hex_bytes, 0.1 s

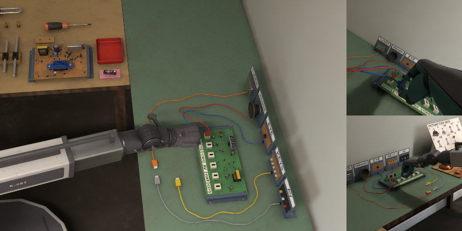R 169 1307 740, 34 91 26, 91 -38 16, 0, tips 14 35 121, 16 63 122, 7 32 70, -8 29 65, -17 31 57. Base. Camera 1396, 6 84 54, 100 -7 0

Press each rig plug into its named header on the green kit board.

7DF85E81984F8DF82AFFF800800800800800800800800800800800800800800800800800800
